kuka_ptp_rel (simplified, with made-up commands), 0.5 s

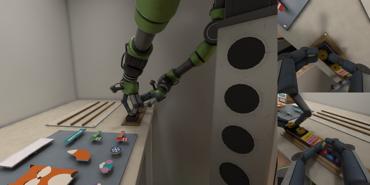R joints -15 -3 58 62 -86 -28, 338 62 33, 24 88 -42, 97 -19 17, 7, tips 0 -13 146, 12 11 147, -12 11 147. L joints -25 -36 106 -22 -37 -144, 246 169 31, -6 0 -100, 100 -4 -6, 23, tips 0 20 128, 12 -20 131, -12 -21 131. Torso joints 841. Base. Camera -231 466 218, 80 -57 -17, -58 -81 -3

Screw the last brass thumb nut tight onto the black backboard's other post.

R: GRIP(5.1)
L: PTP_REL {A1 -10.22, A2 5.40, A3 -2.44, A4 -12.41, A5 -34.16, A6 52.98}
L: GRIP(23.2)
L: SET_thumb({thumb_x 0.0, thumb_y 0.8, thumb_z 1.1})
L: SET_middle({middle_x 0.0, middle_y 0.6, middle_z 1.0})
